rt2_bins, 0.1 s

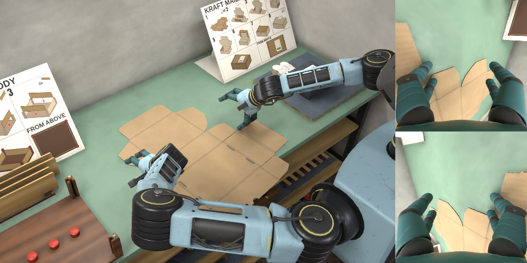R 658 -143 850, 62 6 -78, -78 -7 -62, 101, tips 19 -58 131, 19 59 131, -19 59 131, -19 -58 131. L 611 267 850, 62 4 -78, 78 5 62, 101, tips 19 58 131, 19 -59 131, -19 -56 131, -19 58 131. Base. Camera -136 660 1808, 57 -46 -69, -63 -78 0

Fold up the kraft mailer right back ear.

0 121 121 128 128 129 126 14 128 128 128 128 128 128 128 127 128 128 128 128 125 119 128 128 129 125 19 128 128 128 128 128 128 128 128 128 128 128 128 128 128 128
